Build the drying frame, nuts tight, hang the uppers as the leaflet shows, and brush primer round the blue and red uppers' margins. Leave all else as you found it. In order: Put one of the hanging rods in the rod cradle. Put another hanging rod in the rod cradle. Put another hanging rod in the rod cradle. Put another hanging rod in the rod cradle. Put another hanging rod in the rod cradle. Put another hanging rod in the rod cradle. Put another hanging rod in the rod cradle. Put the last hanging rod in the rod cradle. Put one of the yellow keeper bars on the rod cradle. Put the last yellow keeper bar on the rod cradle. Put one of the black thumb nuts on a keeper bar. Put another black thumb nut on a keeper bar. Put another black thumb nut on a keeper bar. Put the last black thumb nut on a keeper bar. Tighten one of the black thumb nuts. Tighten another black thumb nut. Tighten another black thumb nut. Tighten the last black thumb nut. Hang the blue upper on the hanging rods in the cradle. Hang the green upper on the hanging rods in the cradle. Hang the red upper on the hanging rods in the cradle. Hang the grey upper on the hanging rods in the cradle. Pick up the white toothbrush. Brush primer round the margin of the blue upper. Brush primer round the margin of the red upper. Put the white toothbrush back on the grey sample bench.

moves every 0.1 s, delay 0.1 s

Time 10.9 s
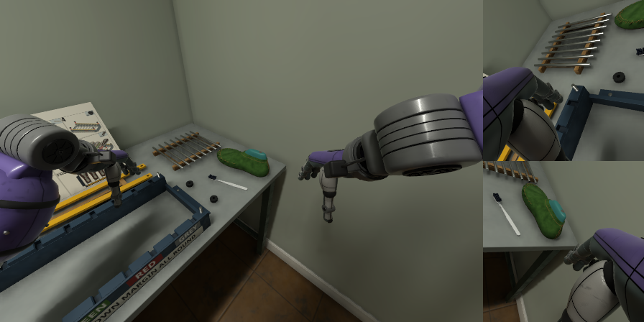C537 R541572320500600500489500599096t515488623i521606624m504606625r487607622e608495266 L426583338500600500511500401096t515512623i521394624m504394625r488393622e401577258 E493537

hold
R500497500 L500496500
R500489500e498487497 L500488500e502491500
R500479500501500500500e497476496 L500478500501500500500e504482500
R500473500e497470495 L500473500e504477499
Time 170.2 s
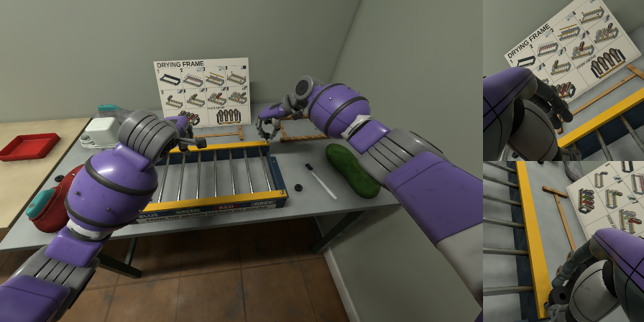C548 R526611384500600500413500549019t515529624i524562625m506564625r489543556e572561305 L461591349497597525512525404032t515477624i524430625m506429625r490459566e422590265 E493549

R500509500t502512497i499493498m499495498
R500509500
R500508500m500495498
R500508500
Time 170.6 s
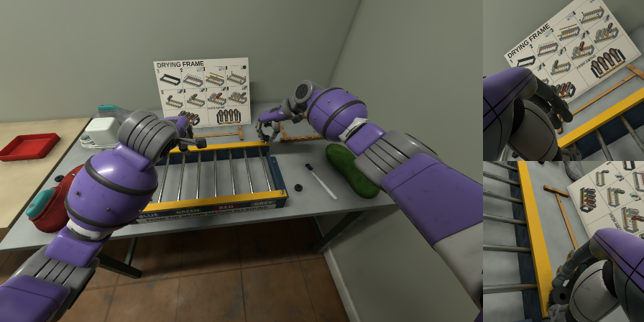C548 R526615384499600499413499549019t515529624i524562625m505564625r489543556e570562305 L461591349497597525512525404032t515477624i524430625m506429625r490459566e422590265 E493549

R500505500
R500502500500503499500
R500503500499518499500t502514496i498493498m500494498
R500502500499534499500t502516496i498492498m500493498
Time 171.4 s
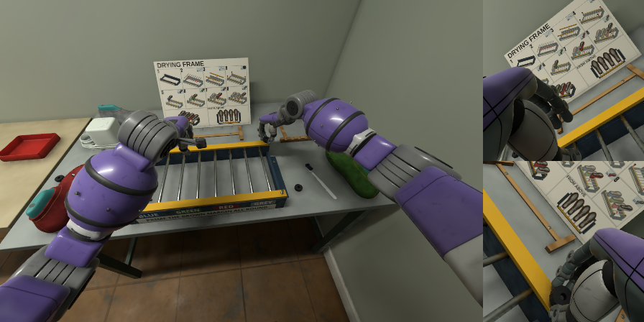C548 R526617384499600499453501588018t513529624i524561625m506564625r489543556e577566301 L461591349497597525512525404032t515477624i524430625m506429625r490459566e422590265 E493549

R500502500499553499500
R500502500500557499500
R500502499500558499500
R500502499499557499500
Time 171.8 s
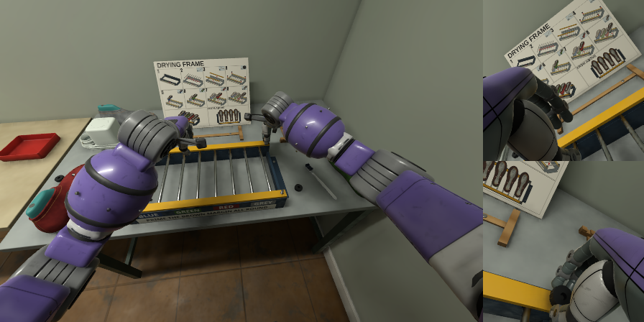C548 R526617385498600499526502596018t513529624i525561625m506564625r489543556e568570302 L461591349497597525512525404032t515477624i524430625m506429625r490459566e422590265 E493549

R500502499499556499500
R500501498499540498500
R499501498500517498500
Rt505516495
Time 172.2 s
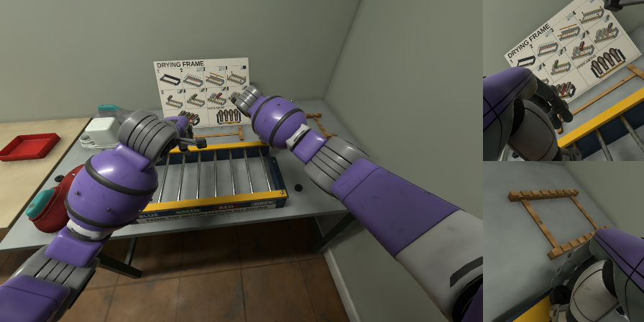C548 R527617385498600499584502554018t514529624i525562625m506564625r489543556e546566306 L462591349497597525512525404032t515477624i524430625m506429625r490459566e422590265 E493549

hold
Rt504514496
Rt501506499i499496499m500497499
Rt499500500i500499500m500501500
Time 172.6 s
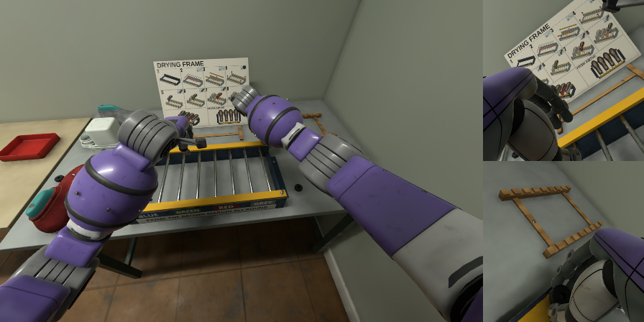C548 R526617385499600500586501551019t516529624i525562626m506564625r489543556e544565307 L461591349497597525512525404032t515477624i524430625m506429625r490459566e422590265 E493549

Rt499499500i500501500
Rt499498500i500501500m500502500
Rt500498500i500502500m500502500
Rt500496500i500503500m500504500
Rt500491500i500512499m500510500r500498504
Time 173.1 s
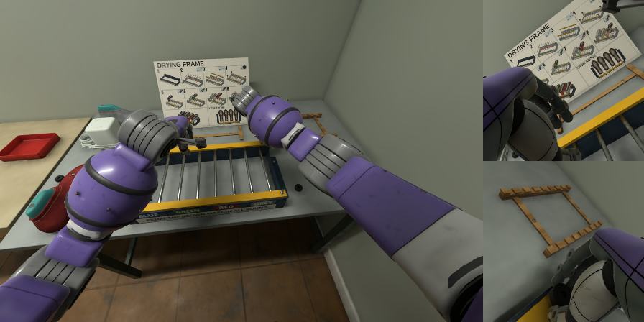C548 R526617384499600499586501551024t515527624i525565626m506567625r489543556e544565307 L461591349497597525512525404032t515477624i524430625m506429625r490459566e422590265 E493549

Ri500513499r501497506
Ri499508499m500505500r501498508
Ri498501500
Rr500500504
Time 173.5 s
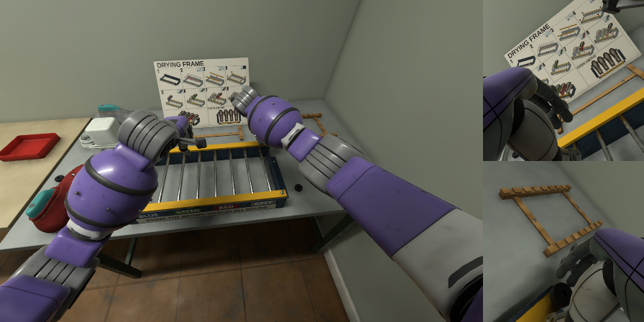C548 R526617384499600499586501551043t514519624i525577625m506576625r490540563e544565307 L461591349497597525512525404032t515477624i524430625m506429625r490459566e422590265 E493549

hold
hold
Rr500500501
R501490499e507496502
R502478497500499500500
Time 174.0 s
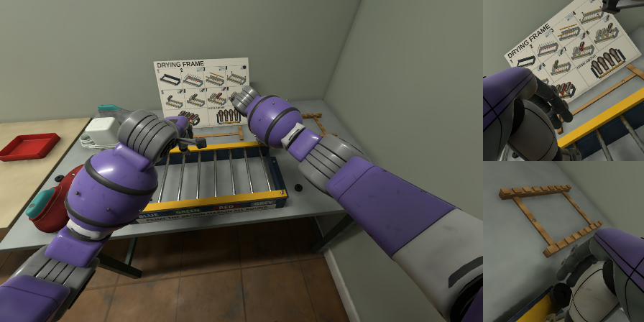C548 R526617384499600499586501551042t515518624i523575625m506576625r490540566e544565307 L461591349497597525512525404032t515477624i524430625m506429625r490459566e422590265 E493549

R509481486500494500500
R518497472500489500500
R525510463500485500500
R527516458499483500500
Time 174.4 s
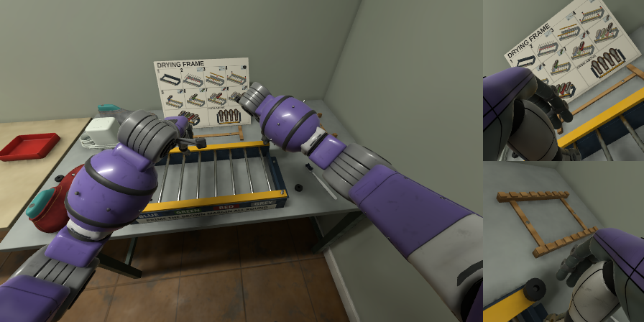C548 R531611376500600500580500560042t515518624i523575625m506576625r490540566e557569304 L461591349497597525512525404032t515477624i524430625m506429625r490459566e422590265 E493549

R527520456499482500500e561518467
R527521456500482500500e559510464
R528520456500482500500
R527520456500482500500
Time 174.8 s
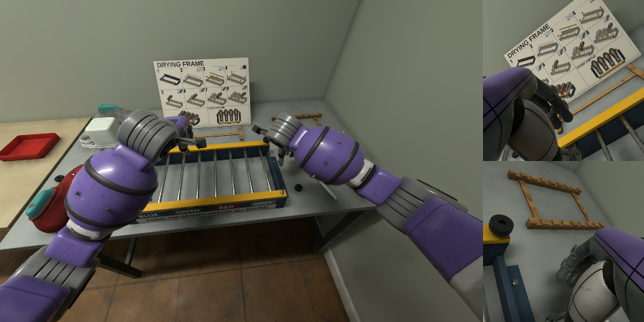C548 R543619358500600501561500579042t515518624i523575625m506576625r490540566e582577291 L461591349497597525512526404032t515477624i524430625m506429625r490459566e422590265 E493549

R524519460499483500500
R520515466499486500500
R514510477499490500500
R507505489
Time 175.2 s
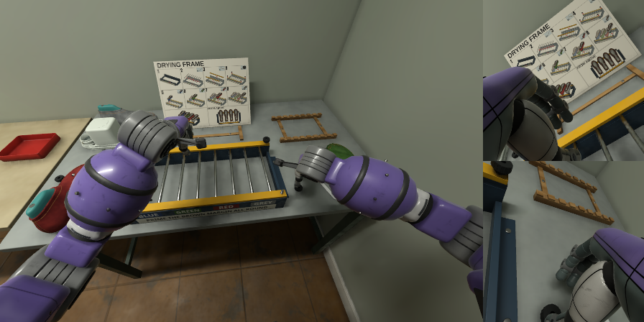C548 R552626342500600500542500591042t515518624i523575625m506576625r490540566e601575275 L461591349497597525512525404032t515477624i524430625m506429625r490459566e422590265 E493549

hold
hold
hold
hold
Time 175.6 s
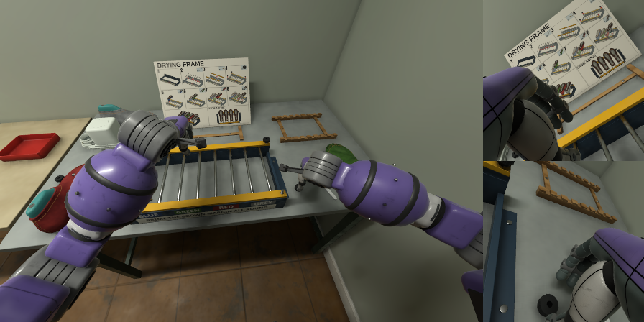C548 R553627340500600500540500592042t515518624i523575625m506576625r490540566e604574272 L461591349497597525512525404032t515477624i524430625m506429625r490459566e422590265 E493549

hold
R500500501
hold
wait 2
R501511500
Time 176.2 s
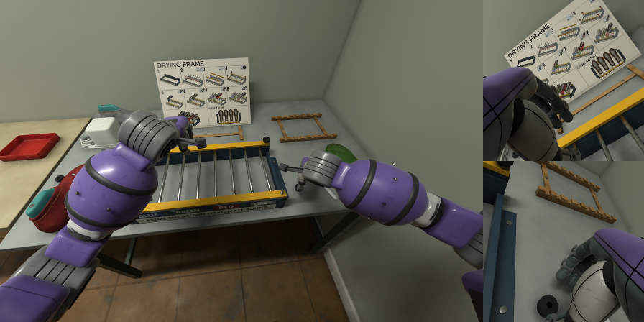C548 R553627341500600500540500592042t515518624i523575625m506576625r490540566e604574272 L461591349497597525512525404032t515477624i524430625m506429625r490459566e422590265 E493549

R501521500e498504498
R500522499
R500516500501500500500
R500509500
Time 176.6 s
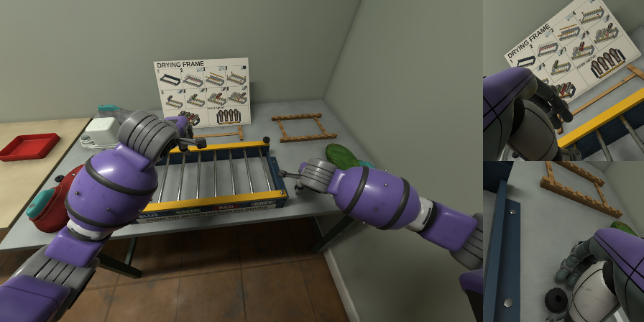C548 R553634341500600500540500592042t515518624i523575625m506576625r490540566e603576271 L461591349497597525512525404032t515477624i524430625m506429625r490459566e422590265 E493549

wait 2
Rt500502500i500498500m500498500
Rt500505500i500495500m500495500
hold
Rt500504500i500495500m500495500
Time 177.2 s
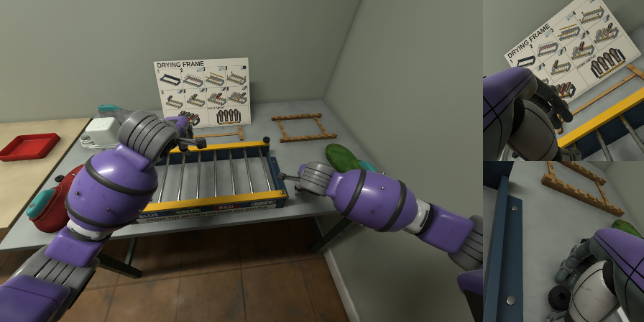C548 R553636341500600500540500592036t515521624i523572625m506572625r490540566e603576271 L461591349497597525512525404032t515477624i524430625m506429625r490459566e422590265 E493549

Rt500503500i500495500m500495500
Rt500503500i500495500
Rt500504500i500495500m500495500
Rt500504500i500495500m500495500
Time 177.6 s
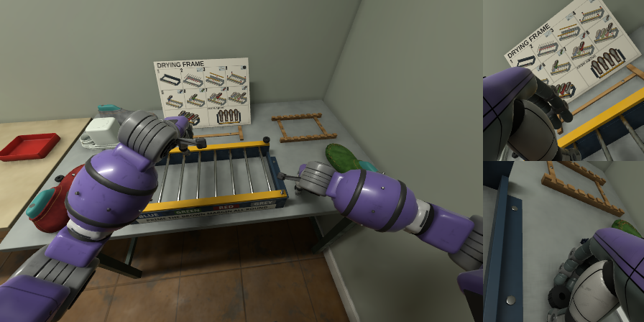C548 R553636341500600500540500592027t515525624i523566625m506567625r490540566e603576271 L461591349497597525512525404032t515477624i524430625m506429625r490459566e422590265 E493549

Rt500504500i500495500
Rt500499500i500495500m500495500
Rt500503499i500499499m500499499
Rt501510497i499497498m500497498r500500498
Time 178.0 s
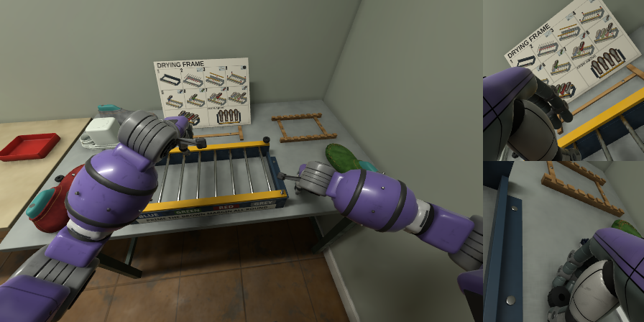C548 R554636341500600500540500592022t515525625i524562626m506562625r490540566e603576271 L461591349497597525512525404032t515477624i524430625m506429625r490459566e422590265 E493549

Rt502518496i499495498m500496498r500500497
Rt502518495i499493498m500493497
Rt501516496i499492498r500500497
Ri499490497m500491497r500500497
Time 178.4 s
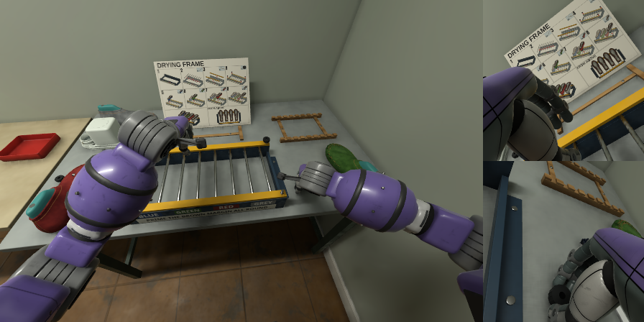C548 R554636341500600500540500592019t515529624i524563625m506563625r490540563e603576271 L461591349497597525512525404032t515477624i524430625m506429625r490459566e422590265 E493549

R499498500
R498485499500498500500m500492497r500500497
R496470497500496500500
R492463493500490500500i498492498r500501497
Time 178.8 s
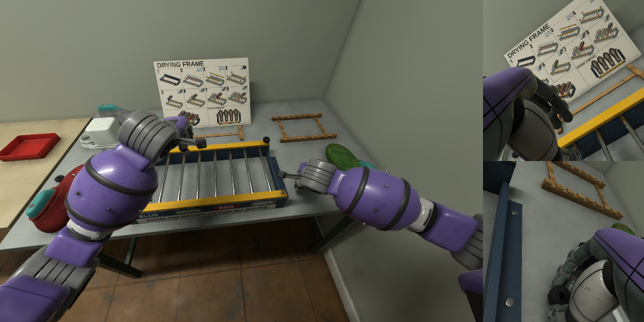C548 R553631340500600500538500593019t515529624i524562625m506563625r490540560e603576271 L461591349497597525512525404032t515477624i524430625m506429625r490459566e422590265 E493549

R487463490500484500500
R484467488500481500500
R483470488500480500500r500501499e511482502
R484476488499481500500
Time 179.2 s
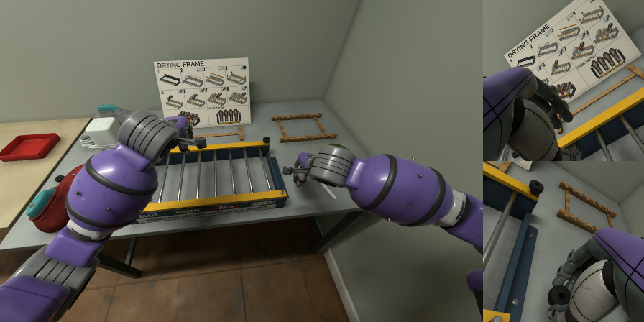C548 R547616336500600501515499599019t515528624i524563625m507563625r490541557e608569272 L461591349497597525512525404032t515477624i524430625m506429625r490459566e422590265 E493549

R484481488499480500500
R484487489500481500500r500501499
R484492488500480501500
R483497487500480501500
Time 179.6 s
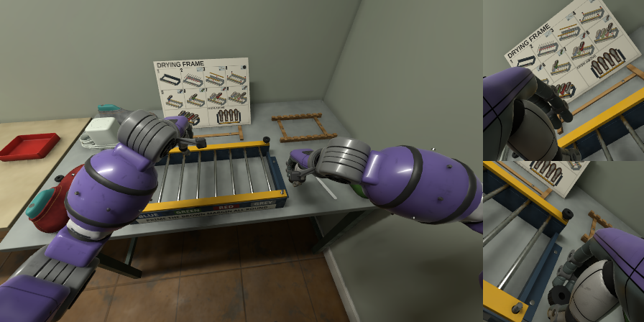C548 R540609331500600501486499599019t515528624i524563625m507563625r490542556e611563272 L461591349497597525512525404032t515477624i524430625m506429625r490459566e422590265 E493549

R484500488500481500500
R487506491500484500500
R491510494500489500500
R495509496499494500500
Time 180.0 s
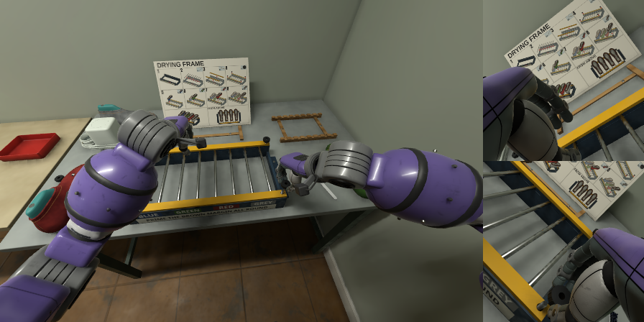C548 R534610326500600501461499592019t515528624i524563625m507563625r490543556e612562271 L461591349497597525512525404032t515477624i524430625m506429625r490459566e422590265 E493549

hold
hold
hold
R501503501500501501500
R501507501500501502500
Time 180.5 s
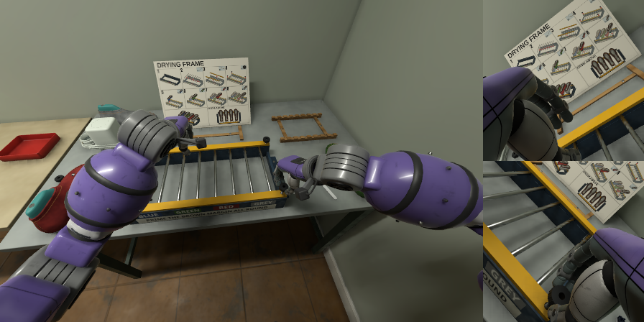C548 R533611326500600500458500591019t515528624i524563625m507563625r490543556e612563271 L461591349497597525512525404032t515477624i524430625m506429625r490459566e422590265 E493549

R501509500
R500508500
R500508500
R500508500
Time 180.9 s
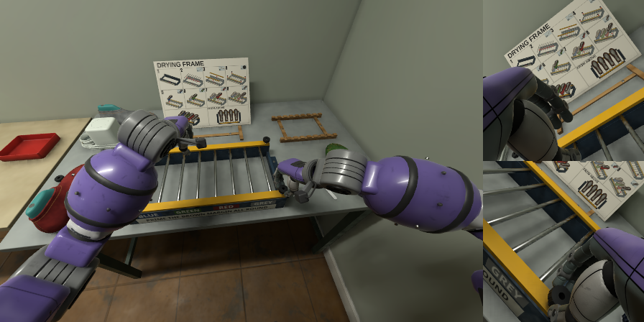C548 R533615326498600500459499591019t515528624i524563625m507562625r490543556e612564270 L461591349497597525512525404032t515477624i524430625m506429625r490459566e422590265 E493549

hold
R500501500500504500500
R500501500499523500500
R500501500499544500500e473531512
